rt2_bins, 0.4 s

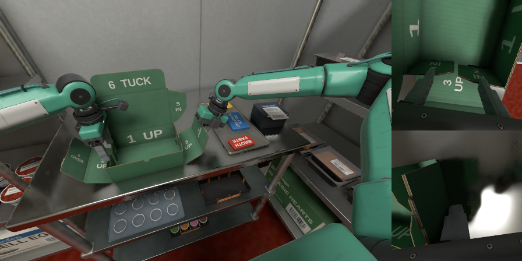R 569 -188 47, 1 43 -90, -1 -90 -43, 0. L 570 141 83, 0 -1 -100, -100 3 0, 70. Base. Head -18 40. Camera 134 -27 469, 73 -24 -64, -31 -95 0

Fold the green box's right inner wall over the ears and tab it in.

0 128 162 156 145 128 128 158 128 128 128 128 128 128 90 128 128 128 128 128
